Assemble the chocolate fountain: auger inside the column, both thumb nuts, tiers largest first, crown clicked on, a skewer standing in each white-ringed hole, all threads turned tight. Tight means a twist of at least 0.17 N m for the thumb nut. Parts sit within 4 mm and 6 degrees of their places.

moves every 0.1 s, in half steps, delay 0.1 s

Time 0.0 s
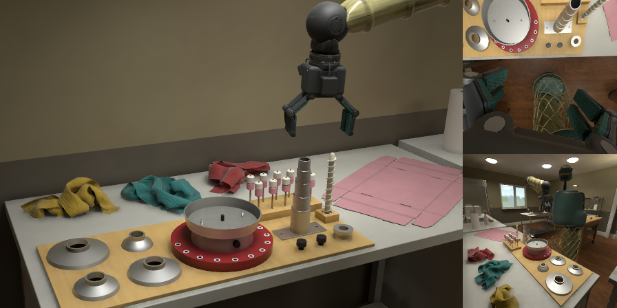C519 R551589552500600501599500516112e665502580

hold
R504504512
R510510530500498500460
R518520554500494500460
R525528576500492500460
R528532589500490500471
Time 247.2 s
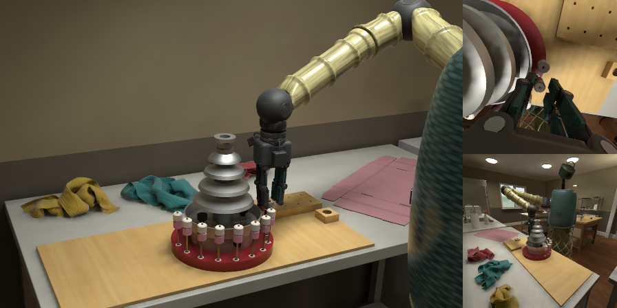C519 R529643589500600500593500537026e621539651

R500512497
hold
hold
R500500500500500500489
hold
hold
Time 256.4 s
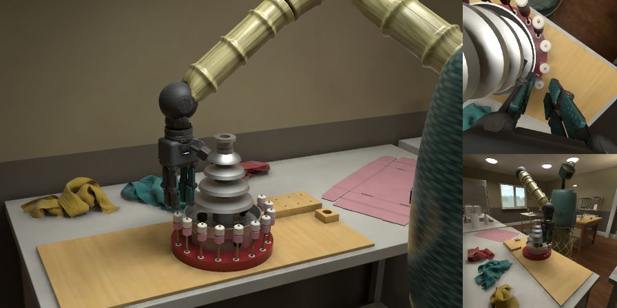C519 R474635567500600499423500437028e564509606

hold
R500500500
hold
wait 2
R499512498
R498524497503500500500
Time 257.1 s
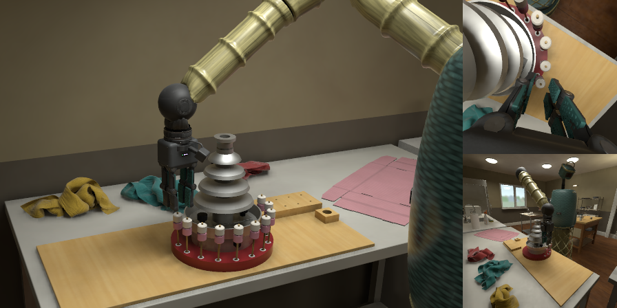C519 R474636567500600500422500437028e563509606

R498532497e483508488
R499530498e487510493
R502524499e490510497
R502516499e494508499
R500508500e497504500
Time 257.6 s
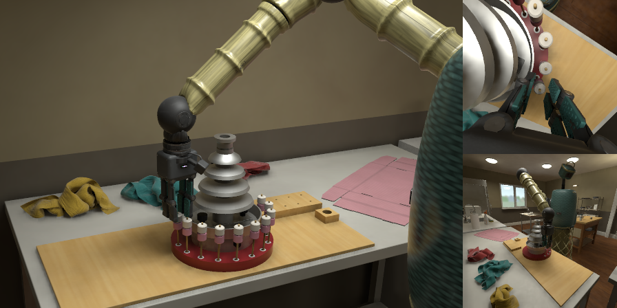C519 R474643567500600501422501437028e560512604

hold
hold
R502500499500500500488
R500500500
hold
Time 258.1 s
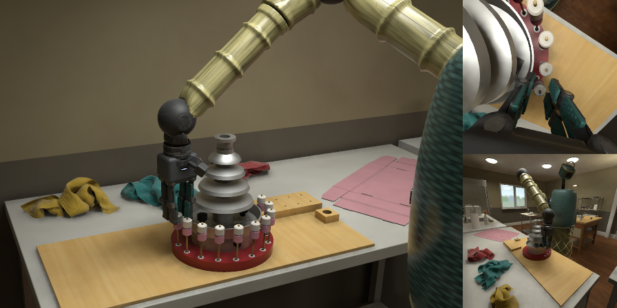C519 R474644567500600501422501437022e560512604

hold
hold
R502498506498500501495
R503496513
R503490513
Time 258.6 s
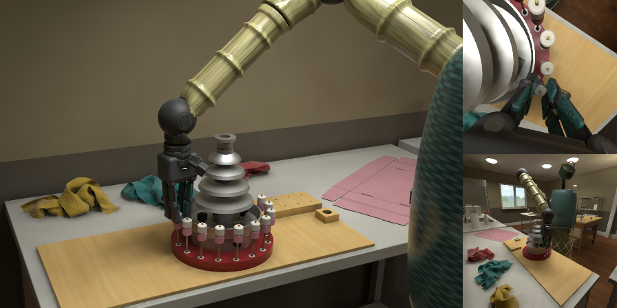C519 R474643569500600500422500437019e561512606

R502484506
R500488500
hold
hold
R500500500498500501500
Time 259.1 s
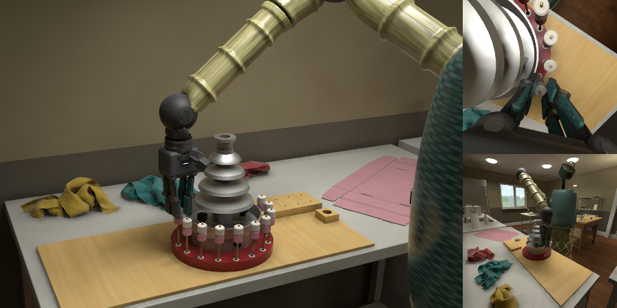C519 R474641569500600500422500437019e562511606

hold
R500500500
R499506498
R496510495
R496510495
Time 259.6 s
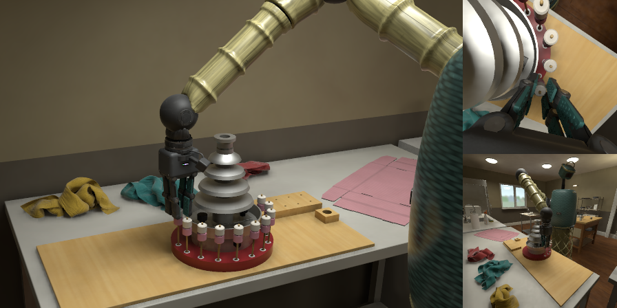C519 R474643569499600499422499437019e562512607

R498508497
R500506497500500500500
hold
hold
R500500500500500500510
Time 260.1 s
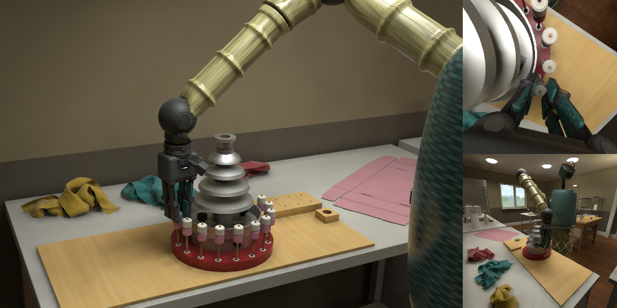C519 R473644569500600500422500437019e561513606

hold
R499500498500500500505
hold
R502496499
R502480499
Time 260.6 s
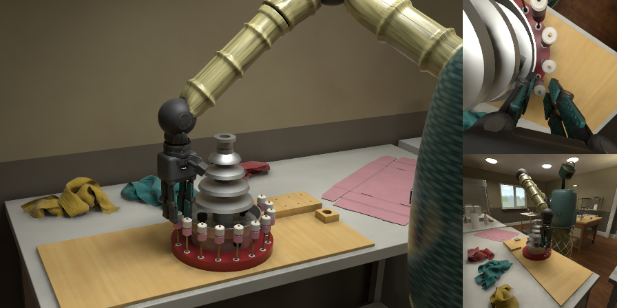C519 R473644569500600500422500437027e561513606

R502458499500502500500
R510434493500504500500
R522418483500506500500
R535410476500510500500
R542410473499514498500
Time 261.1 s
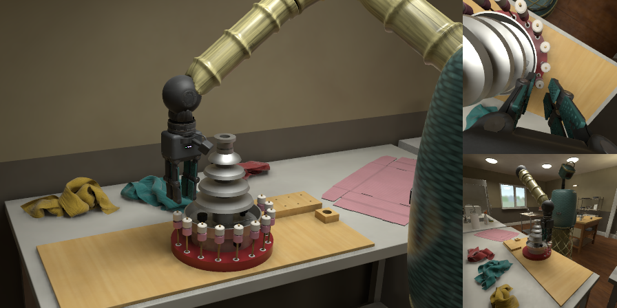C519 R478626566499600500419499441027e570501605

R548412474499516498500e553430484
R553416477502520499500e558428481
R561420478502526499500e564432481
R569426482499528498540e571436484
R574436491499528498540e576442487
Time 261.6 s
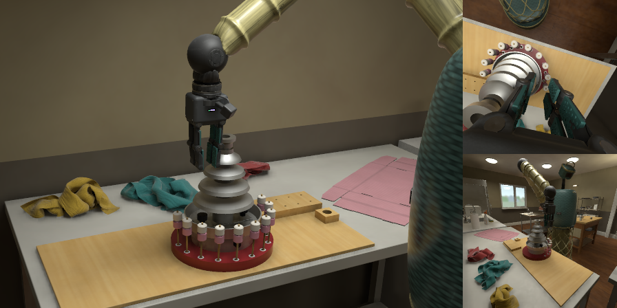C519 R494603560499600500409499460028e587482601

R575444496500528497540
R564454499500522497540
R550464502500514497540
R535476503499508498531
R521484504499506498500
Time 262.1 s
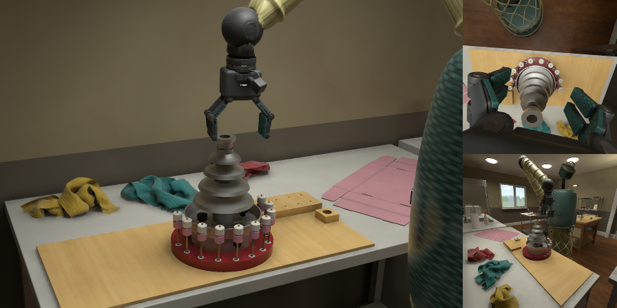C519 R510592560499600500403499476112e604472600

R511494504
R503498500
hold
hold
hold
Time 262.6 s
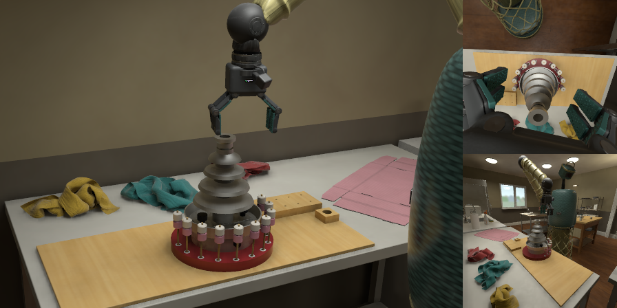C519 R511591560500600500403500478112e606471600

hold
hold
hold
hold
hold
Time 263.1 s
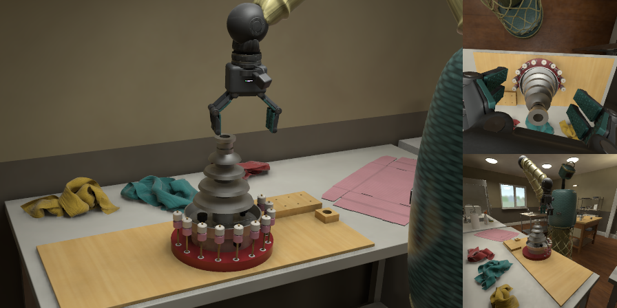C519 R511591560500600500403500478112e606471600

hold
hold
hold
hold
hold
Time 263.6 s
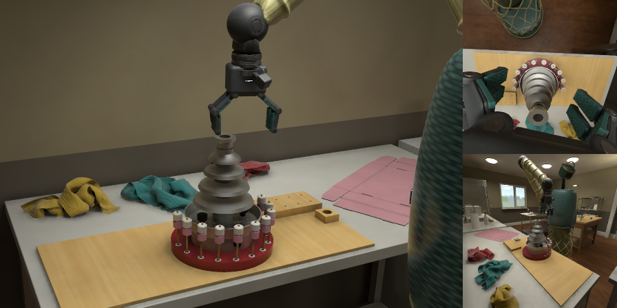C519 R511591560500600500403500478112e606471600

done
